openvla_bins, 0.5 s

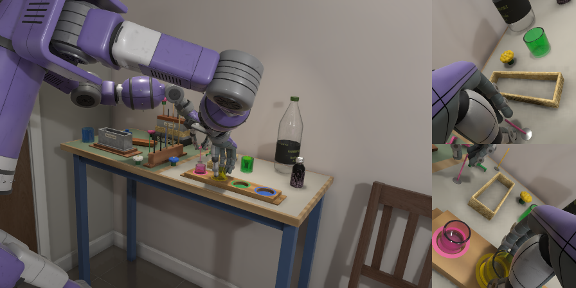R 12 84 1081, -7 96 28, 43 -22 88, 33, tips 15 22 125, 21 71 125, 4 70 125, -12 64 122. L -56 8 1256, -7 96 27, -96 1 -29, 14, tips 15 -32 124, 21 -61 126, 4 -61 125, -12 -61 122. Base. Camera 418, 7 -96 -27

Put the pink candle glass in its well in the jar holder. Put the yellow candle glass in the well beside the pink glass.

128 129 128 128 128 128 113 128 117 130 128 136 129 128 135 129 128 133 128 128 128 128 128 128 128 0 128 123 128 128 133 128 128 134 128 128 134 128 128 128 128
